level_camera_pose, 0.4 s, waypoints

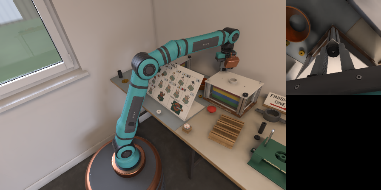R 462 583 947, 0 100 0, 100 0 -2, 23. Base. Camera 754, -9 60 79, 99 15 0
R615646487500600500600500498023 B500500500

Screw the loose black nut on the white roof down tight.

R615646487500600500586500551034
